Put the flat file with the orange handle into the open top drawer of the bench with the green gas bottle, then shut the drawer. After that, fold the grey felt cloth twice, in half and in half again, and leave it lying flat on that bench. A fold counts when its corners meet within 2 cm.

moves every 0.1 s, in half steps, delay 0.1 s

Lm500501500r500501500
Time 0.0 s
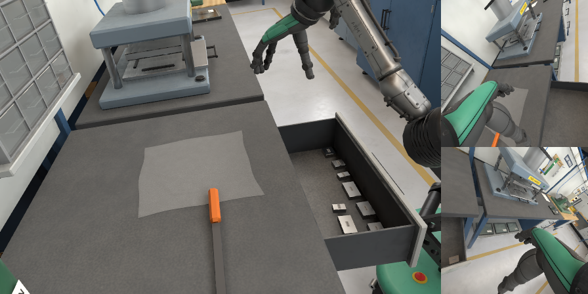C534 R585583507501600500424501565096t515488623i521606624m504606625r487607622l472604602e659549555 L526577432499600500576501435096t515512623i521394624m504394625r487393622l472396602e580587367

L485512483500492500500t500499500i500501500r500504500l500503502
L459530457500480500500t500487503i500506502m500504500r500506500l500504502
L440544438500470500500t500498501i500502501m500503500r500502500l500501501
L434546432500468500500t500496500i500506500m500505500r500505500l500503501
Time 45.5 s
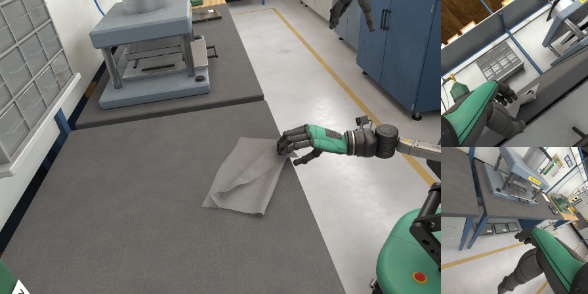C534 R585583507501600500424501565096t515488623i521606624m504606625r487607622l472604602e659548555 L525631428422562511561579491046t515484625i521423625m504422625r487422622l472420609e649617373

L504488500t500496500i500504500m500505500r500504500l500503500e499496492
L506486500i500502500m500501500r500505500l500505500e501494492
L506488498t500500499r500501500l500501500
L504488498t500496500i500504500m500504500r500504500l500503500
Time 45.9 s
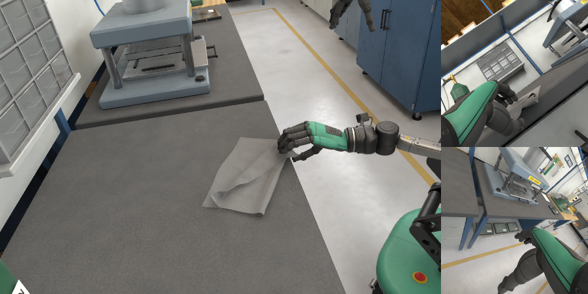C534 R585583507501600500424501565096t515488623i521606624m504606625r487607622l472604602e659549555 L526629428422562511561579491040t515480624i521426625m504425625r487427622l472425609e648616370

L504488498t500496500i500505500r500506500l500504500
L506490500t500493500i500508500m500508500r500509500l500508500
L508496499t500489500i500511500m500510500l500511500
L508502499t500496500i500505500m500505500r500506500l500505500
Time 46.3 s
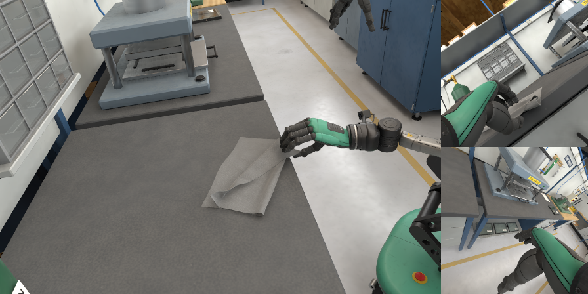C534 R585583507501600500424501565096t515488623i521606624m504606625r487607622l472604602e659549555 L527627427422562511561579491028t515475624i521433625m504431625r487434622l472431610e648615369

L508504499t500497500i500506500m500505500r500506500l501506500
L508504499t500497500i500505500m500505500r500506500l501506500
Li500505500m500505500r500506500l500506500
L502500500t500496500i500506500m500505500r500506500l500506500
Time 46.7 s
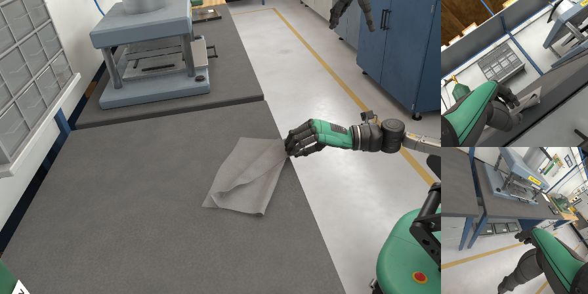C534 R585583507501600500424501565096t515488623i521606624m504606625r487607622l472604602e659549555 L529628427422562511561579491014t515469624i521441626m504439625r487442622l473439610e650615370

Lt500495500i500506500m500505500r500506499l500506500
Lt500495500i500506500m500505500r500506499l500506500
Lt500495500i500506499m500505500r500506500l500506499
Lt500495500i500506499m500505500r500505500l500505499
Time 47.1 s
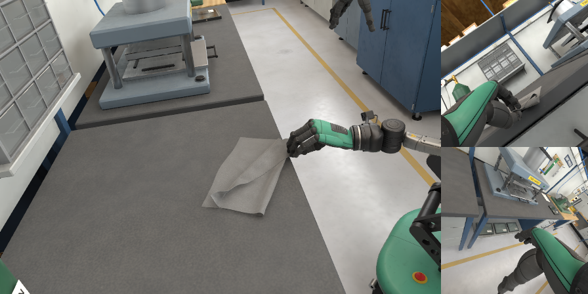C534 R585583507501600500424501565096t515488623i521606624m504606625r487607622l472604602e659549555 L529628427422562511561579491002t515463624i521448626m504445626r487449621l472447610e651615370

Lt500495500i500505499m500506500
Lt500493500m500506500
Li499503499m500503499
Lt501488497i499507498m500503498
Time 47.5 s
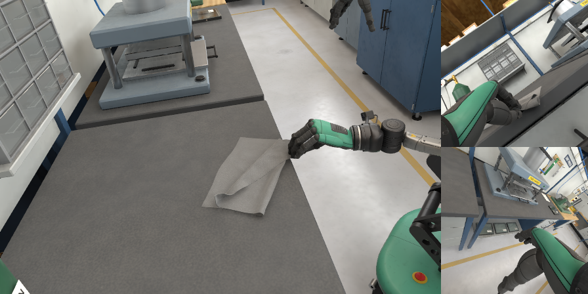C534 R585583507501600500424501565096t515488623i521606624m504606625r487607622l472604602e659549555 L529628427422562511561579491000t515463626i522449626m504450627r487453621l472451609e651615370

Lt502481493i499511496m500505497
Lt502477491i498514495m501507497
hold
hold
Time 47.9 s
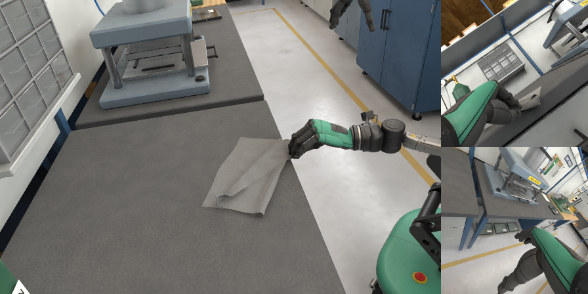C534 R585583507501600500424501565096t515488623i521606624m504606625r487607622l472604602e659549555 L529628427422562511561579491000t514461626i520449626m504451626r487453621l472451609e651615370

L492488493496508494500
L481472487489518485500
L475462484485524479500
L475462488485526477500
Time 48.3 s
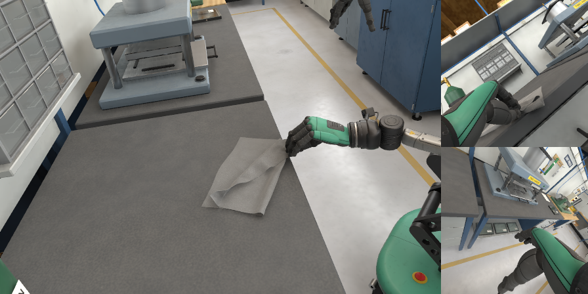C534 R585583507500600500424501565096t515488623i521606624m504606625r487607622l472604602e659549555 L526624425429569515566573480000t513461626i520449626m505450627r487453621l472451609e639604355

L474466494485526477500
L472468498485526477500e411386446
L470472502485524477500e420394465
L466476504485524477500e425406481
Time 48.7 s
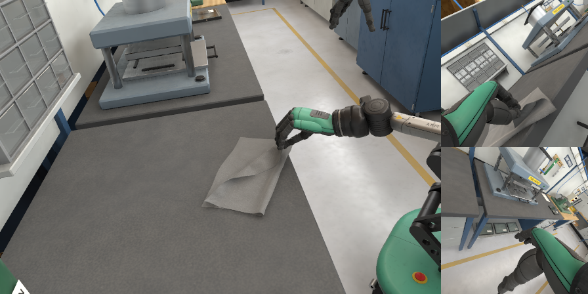C534 R585583507501600500424501565096t515488623i521606624m504606625r487607622l472604602e659549555 L521618424442579519570560462000t513461625i520449626m505450627r487453621l472451609e625586344

L465478510485524477500m500507496e432432496
L463480510485524477500e441464506
L463482512485524477500e443478512
L465484516485526477500e437478518
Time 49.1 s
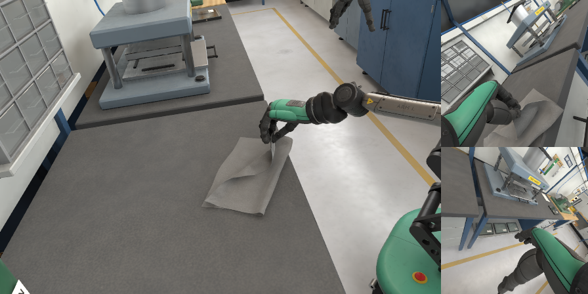C534 R585583507501600500424501565096t515488623i521606624m504606625r487607622l472604602e659549555 L515615426459589518571544444000t513461625i520448626m504450626r487453621l472451609e611572342

L468488522485526477500e432478524
L468492526486526475500e430484529
L470492530487526477500e430486535
L472496534487526477500e427484543
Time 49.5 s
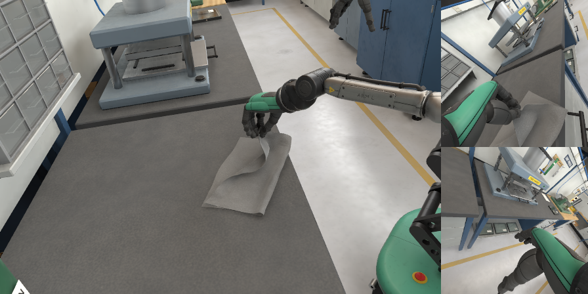C534 R585583507501600500424501565096t515488623i521606624m504606625r487607622l472604602e659549555 L508613431478596514565525428000t513461625i520448626m504450626r487453621l472451609e597567347

L474500536485526477500e425474549
L472498536485526479500
L482500527489518485500
hold
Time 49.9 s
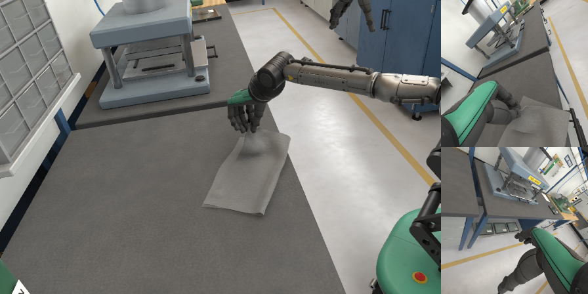C534 R585583507501600500424501565096t515488623i521606624m504606625r487607622l472604602e659549555 L503613438495600507553509416000t513461625i520448626m504450626r487453621l472451609e582562357

L500500500
hold
hold
L500502502
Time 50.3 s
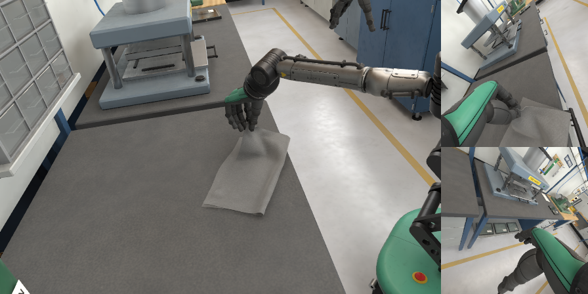C534 R585583507501600500424501565096t515488623i521606624m504606625r487607622l472604602e659549555 L503613438496600506552507415000t513461625i520448626m504450626r487453621l472451609e579560359

L491514513498504498500
L484526523496508498500
L480532527496510498500e466474536
L482534525496508498500e468472536
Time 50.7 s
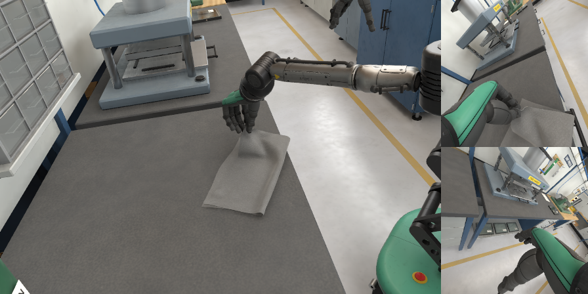C534 R585583507501600500424501565096t515488623i521606624m504606625r487607622l472604602e659549555 L501616441497600504549505413000t513461625i520448626m504450626r487453621l472451609e576559362

Re502498502 L487530519e476474532
L493530514e485484521
L495528510e489492515
L497528508e489492515
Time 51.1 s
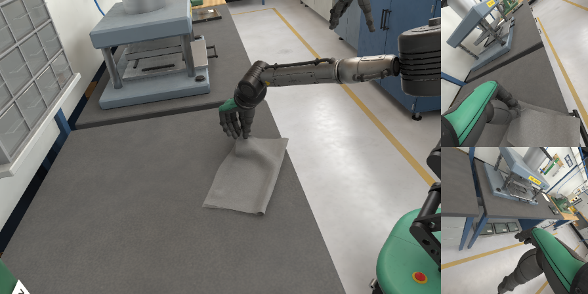C534 R585583507501600500424501565096t515488623i521606624m504606625r487607622l472604602e659548555 L498623445498600503547503412000t513461625i520448626m504450626r487453621l472451609e571554369

L498518506t503484494i501510496m500503497r500497500l500498501e493494510
L500506502t503495497i501500499m500497498r500492500l499494501e498496504
Lt502502499i500494500m500493499r500492500l501493500e500500500
Lt502503500r500492500l500491500
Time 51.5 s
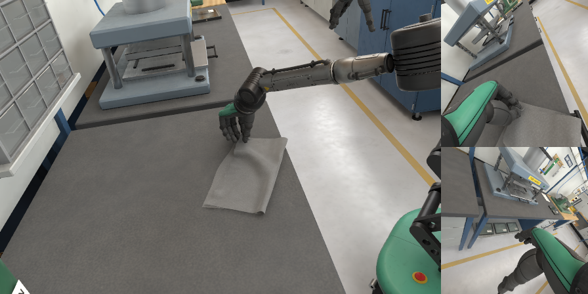C534 R585583507501600500424501565096t515488623i521606624m504606625r487607622l472604602e659548555 L498626446498600503547504412000t514460624i521446626m504446625r487447621l472446609e569553371

Lt501504500i500495499m500496500l500495500
L500500500i500498499l500497500
Lt500501500
Lt500503500i500498500m500497500r500497500l500497500
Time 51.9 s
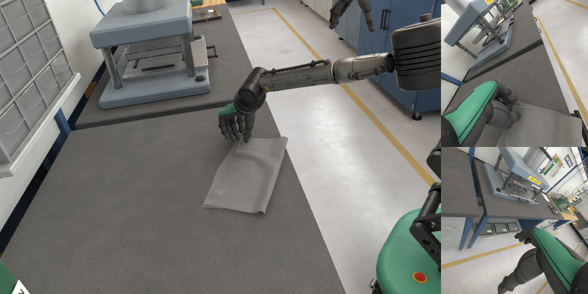C534 R585583507501600500424501565096t515488623i521606624m504606625r487607622l472604602e659548555 L498626446498600503547504412007t515464624i521442625m504442625r487442621l472440609e569553371

Ll500497500
Lt500503500i500497500m500497500r500497500l500497500
Lt500504500i500496500m500496500r500496500l500496500
hold
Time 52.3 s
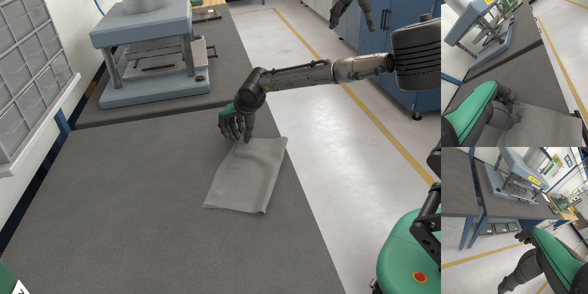C534 R585583507501600500424501565096t515488623i521606624m504606625r487607622l472604602e659548555 L498626446498600503547504412014t515468624i521439625m504438625r487438621l472436609e569553371

hold
Lt500503500i500497500m500497500r500497500l500497500
Lt500503500r500497500l500497500
hold
hold
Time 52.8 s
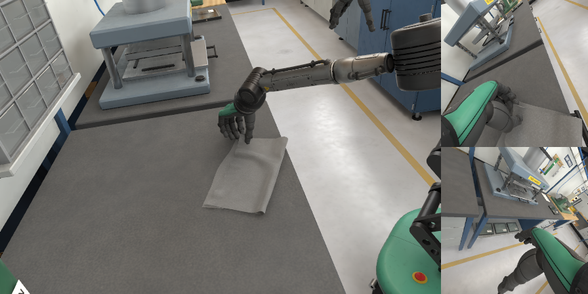C534 R585583507501600500424501565096t515488623i521606624m504606625r487607622l472604602e659548555 L498626446498600503547504412023t515472624i521435625m504434625r487434621l472432609e569553371

L500498502
L493496516
L486494533t500502500i500497500m500498500r500498500l500498500
Re500498500 L481484539e479476541
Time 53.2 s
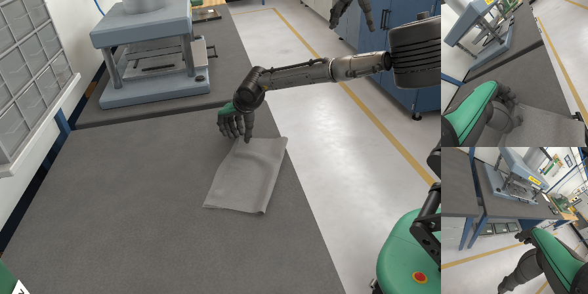C534 R585583507501600500424501565096t515488623i521606624m504606625r487607622l472604602e659548555 L497626448498600503547504412023t515472624i521434625m504434625r487433621l472432609e569552372

L484472537t500503500m500497500r500497500l500497500
L488452523t500506500i500494500m500494500r500494500l500494500
L495440512t500503500i500497500m500497500r500497500l500497500
L500444502t500505500i500495500m500496500r500496500l500496500
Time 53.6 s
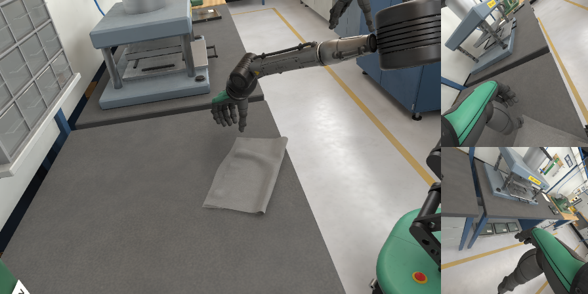C534 R585583507501600500424501565096t515488623i521606624m504606625r487607622l472604602e659548555 L494617454498600503547503412034t515478624i521428625m504428625r487428621l472426609e566547379

L500462500
L500482500
Lm500499500
hold
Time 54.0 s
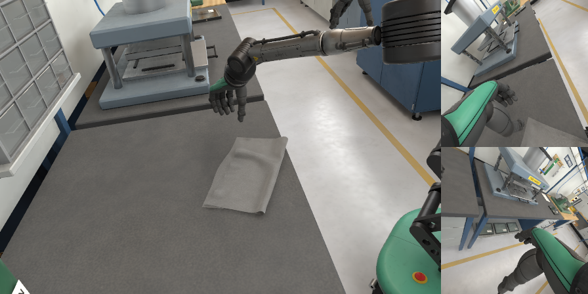C534 R585583507501600500424501565096t515488623i521606624m504606625r487607622l472604602e660548555 L494612454498600503547504412040t514481624i521425625m504426625r487426621l472424609e566546378

hold
L503498488500486500500t501503500i500497500m500497500r500496500l500496500
L504500476500470500500
L504500470500462500500t500508500i500492500m500492500r500492500l501492500
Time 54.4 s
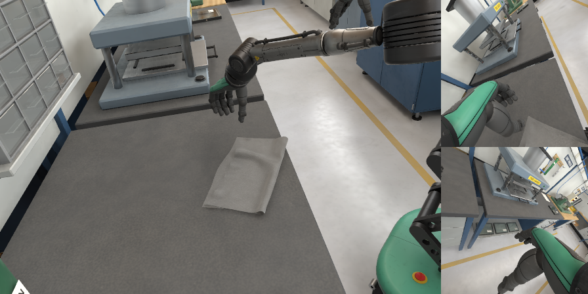C534 R585583507501600500424501565096t515488623i521606624m504606625r487607622l472604602e660548555 L494612452498600503555503417044t515483624i521423625m504424625r487423621l472421610e568545375

L504500470500460500500t500503500i500498500m500497500r500498500l501498500
L506500472500460500500t500507500i500494500m500494500r500494500l500494500
L506502472500462500500t500502500i500499500m500498500r501498500l500499500
L506502472500462500500t500507500i500493500m500493500r501493500l500494499
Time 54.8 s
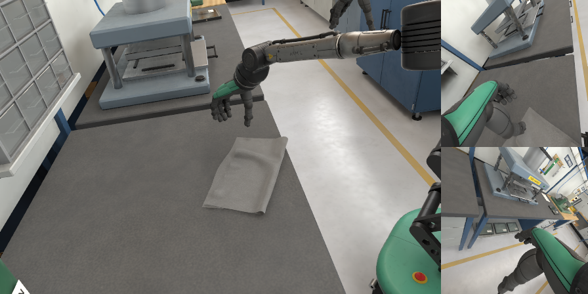C534 R585583507501600500424501565096t515488623i521606624m504606625r487607622l472604602e660548555 L495613447497600503574504433056t515489624i521418625m504418625r487417621l472414610e571546371

L504502470498462498500t500502500i500498500m500498500r500499500l500499499
L504500470498460498500t500506500i500494500m500494500r500494500l500495499
L504502470500460500500t500502500i500499500m500498500r500498500l500498500
L506502472500462500500t500507500i500494500m500493500r500493500l501497499
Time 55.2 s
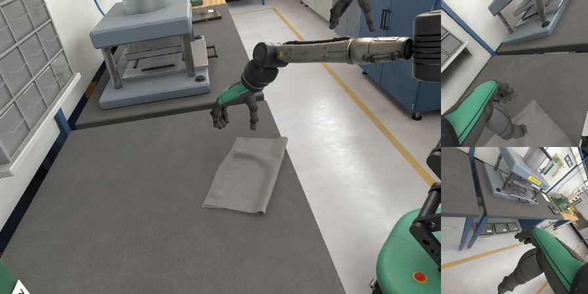C534 R585583507501600500424501565096t515488623i521606624m504606625r487607622l472604602e660548555 L496613440498600502591503458067t515494624i521412625m504412625r488411622l472409609e574549365

L504502472500462500500t500502500i500498500m500498500r500498500l500499500
L504502472500460500500t500506500i500493500m500494500r500494500l500494498
L506506470500460500500t500510500i500490500m500490500r500490500l499490496
L506504470498462500500t500514499i500489500m500486500r500486500l499487494
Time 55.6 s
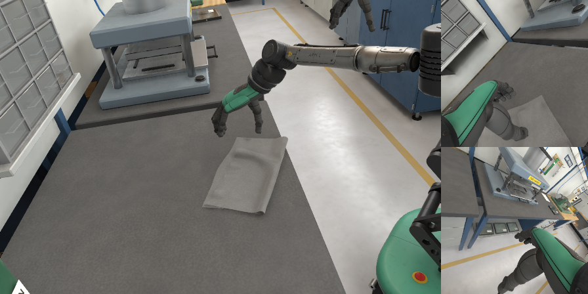C534 R585583507501600500424501565096t515488623i521606624m504606625r487607622l472604602e660548555 L497614434497600502599503485083t515502625i521404625m504404625r488403622l473405607e576553363

L504504470498462500500
L504504470498462500500i500495499r500495500
L506508472500462498500
L506508472500462498500
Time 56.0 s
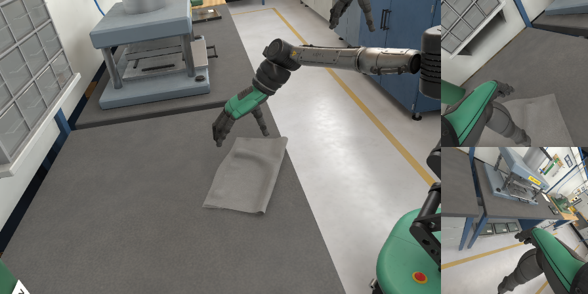C534 R585583507501600500424501565096t515488623i521606624m504606625r487607622l472604602e660548555 L498615428497600500599503512096t515512623i521395624m504394625r487393622l472396602e575553363

L504508470500462500500
L504506470498462500500
L506508470498462500500
L506508472500462500500
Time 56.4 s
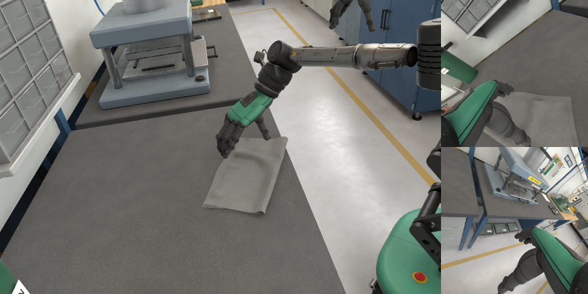C534 R585583507501600500424501565096t515488623i521606624m504606625r487607622l472604602e660548555 L499617423498600500593502536096t515512623i521394624m504394625r487393622l472396602e575550365

L504508472500462500500
L504508472500462498500
L504510474500462498500
L503516478500468500500
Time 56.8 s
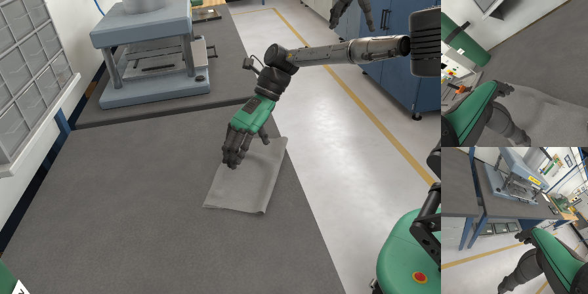C534 R585583507501600500424501565096t515488623i521606624m504606625r487607622l472604602e660548555 L500619416498600500578502562096t515512623i521394624m504394625r487393622l472396602e572546369

L503524480498478500500
L503530488498488500500
L500532496
L500528500500500500500
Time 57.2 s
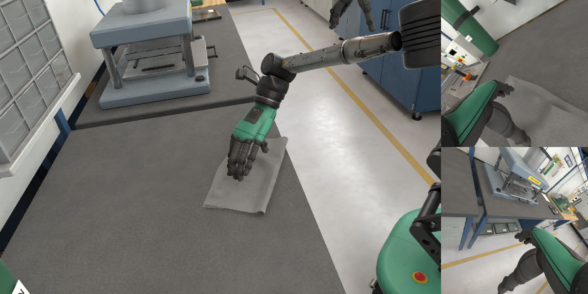C534 R585583507501600500424501565096t515488623i521606624m504606625r487607622l472604602e660548555 L500624414498600499571502570096t515512623i521394624m504394625r487393622l472396602e571545371

L500522500
hold
hold
hold
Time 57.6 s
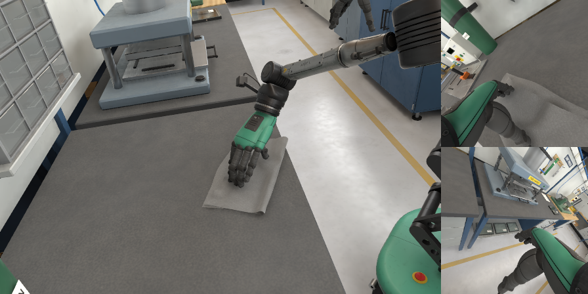C534 R585583507501600500424501565096t515488623i521606624m504606625r487607622l472604602e660548555 L500628414498600499571502570096t515512623i521394624m504394625r487393622l472396602e570545373

hold
L500500500
L500504500
L500508500
L500510500
L502510500t501500500
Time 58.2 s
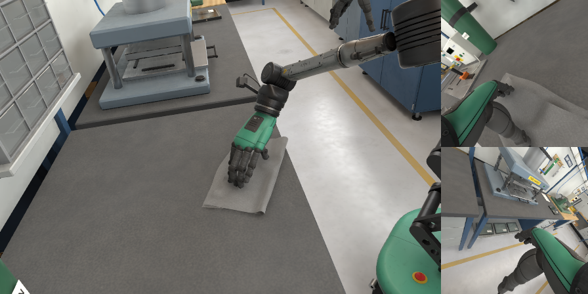C534 R585583507500600500424501565096t515488623i521606624m504606625r487607622l472604602e660548555 L500628414498600499571502570096t514512623i521394624m503394625r487393622l472396602e569545373

hold
L502508498m501500500
hold
Lt502500500
Lm501500501
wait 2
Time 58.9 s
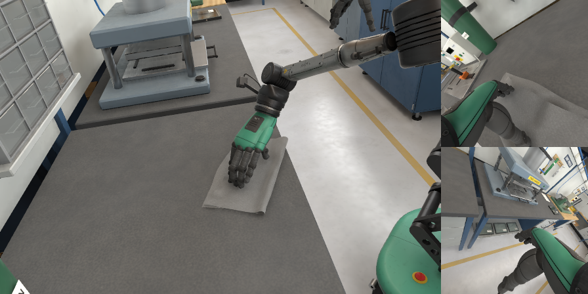C534 R585583507500600500424501565096t515488623i521606624m504606625r487607622l472604602e660548555 L500628414498600499571502570096t515513623i521394624m504393625r487393622l472396602e569545373

L500508498500502500500
L498508498500510498500m500501500
L496508496500520498500
L496508494500530500500t501499500
L496508494500536500500t500498500m500501501
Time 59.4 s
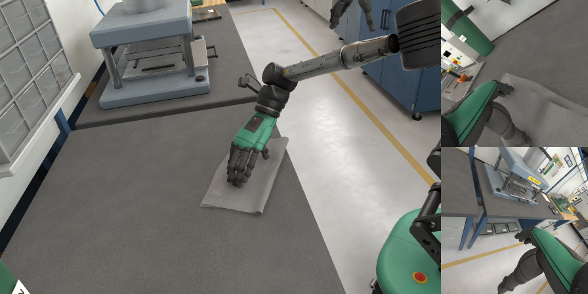C534 R585583507500600500424501565096t515488623i521606624m504606625r487607622l472604602e660548555 L499628414498600499576502565096t516513623i521394624m504393625r487393622l472396602e570546371

L496508494500540498500
L498510496500542498500t499497501
L498510496500542498500t499497501
L498512496500540498500t499496500m501502500
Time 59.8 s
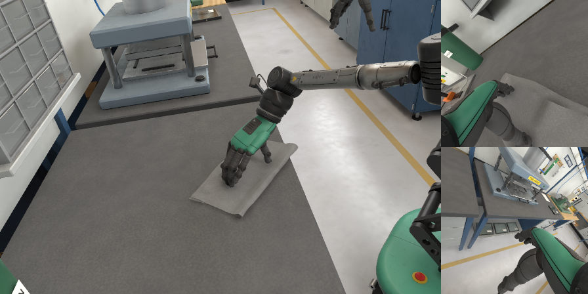C534 R585583507500600499424501565096t515488623i521606624m504606625r487607622l472604602e660548555 L498628413498600499592502540096t517512623i521394624m503393625r487393622l472396602e579565359

L498512494500540498500
L500510494500542498500t498497500
L500510494502542498500t498498501
L500510494502540498500m501502501
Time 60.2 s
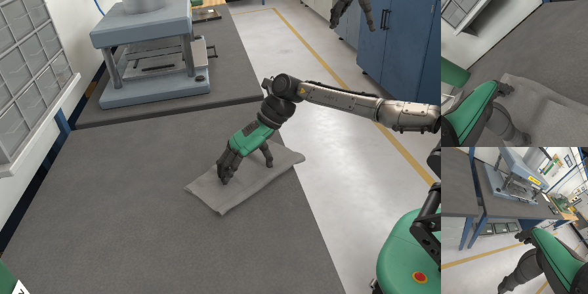C534 R585583507500600500424501565096t515488623i521606624m504606625r487607622l472604602e660548555 L498628412498600499599502516096t516509622i521394624m504393625r487393622l472396602e585576357

L503512492500540498500t499498501
L504512494500542498500t499499500
L504512494500542498500
L502510494500540498500
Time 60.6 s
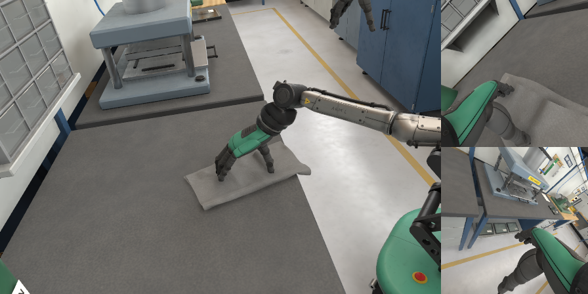C534 R585583507500600500424501565096t515488623i521606624m504606625r487607622l472604602e660548555 L498628411498600500599502488096t515509623i521394624m504393625r487393622l472396602e590581355

L502510494500534498500
L502512496500528498500t500499500m501503501
L504510496500516498500
hold
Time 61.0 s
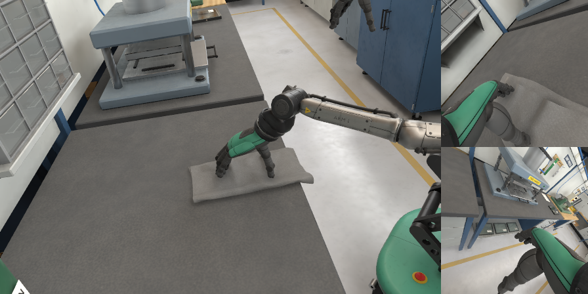C534 R585583507500600500424501565096t515488623i521606624m504606625r487607622l472604602e660548555 L498628411497600501593503464096t515509623i521394624m504393625r487393622l472396602e592582354

Lm501503501
Lt500499501
hold
Lt500499500
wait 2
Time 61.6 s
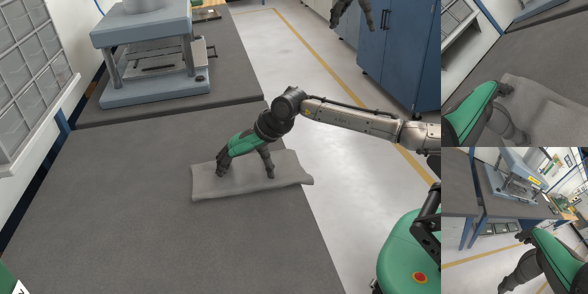C534 R585583507500600500424501565096t515488623i521606624m504606625r487607622l472604602e660548555 L498628411497600501593503462096t515509623i521394624m505393625r487393622l472396602e593582354

hold
Lm500503501
Lt500498501
hold
hold
Lt500499500
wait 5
Lm500504500
hold
hold
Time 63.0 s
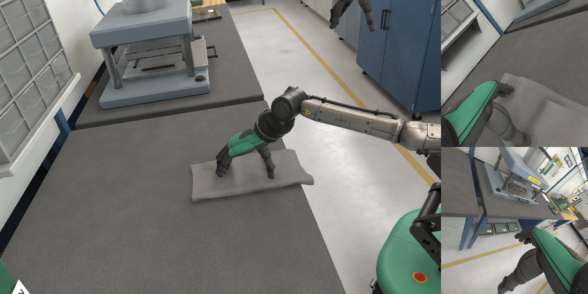C534 R585583507500600500424501565096t515488623i521606624m504606625r487607622l472604602e660548555 L498628411497600501593503462096t515509623i521394624m504394625r487393622l472396602e593582354

Lm499502501
hold
Lt501499501
hold
L500512498t501499500
hold
Lm500501501
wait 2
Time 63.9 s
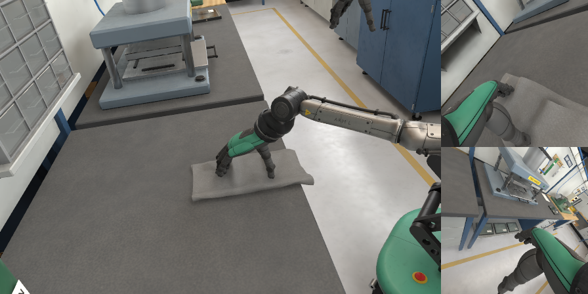C534 R585583507500600500424501565096t515488623i521606624m504606625r487607622l472604602e660548555 L498628411497600501592503462096t516509623i521394624m504395626r487393622l472396602e593582354

hold
Lt501498501m500501500
hold
Lm499500500
Lt501499500
Lm500500501
hold
Lm500500501
hold
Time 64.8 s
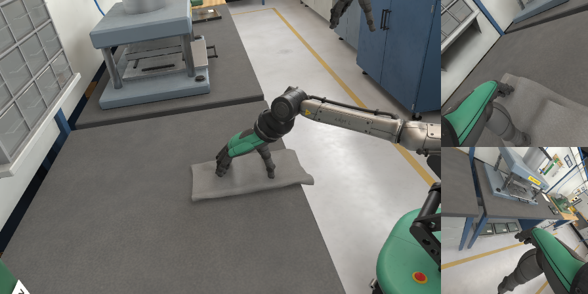C534 R585583507500600500424501565096t515488623i521606624m504606625r487607622l472604602e660548555 L498628411497600501592503462096t516509623i521394624m504394625r487393622l472396602e593582354

Lt501498501
hold
Lm500501500
Lt500499500
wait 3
L506510498
L510510499
L510510499m501502501
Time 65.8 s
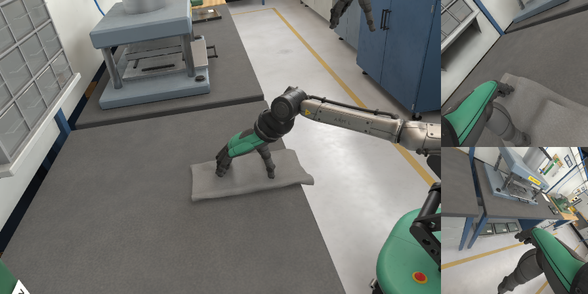C534 R585583507500600500424501565096t515488623i521606624m504606625r487607622l472604602e660548555 L499628411497600501592503462096t515509623i521394624m504392625r487393622l472396602e593583354

L508506499t501497501i500502501m501505501r500502500l500501501
L506488498t501498501i500501500m501504501r500501500l501500500
L506464500500500502500t500491503i500502500m500505500r500502500l500501501
L514444503503494512500t500487502i500506501m500507500r500507500l500505503
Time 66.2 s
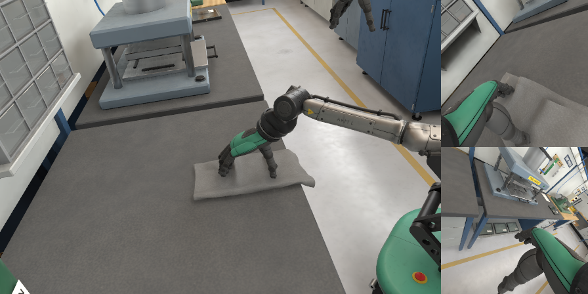C534 R585583507501600500424501565096t515488623i521606624m504606625r487607622l472604602e660548555 L500627410498600501593502462096t516507623i521396625m504395626r488395622l472396603e594583353

L528442504504488524500t499487501i500511501m500511500r500511500l500508504
L540462507504484530500t500492499i500514501m500512500r500511500l501508504
L546482509504484532500t500494499i500511500m500512500r500511500l501508503
L549496511504484532500t500499500i500511500m500512500r500511500l500508503
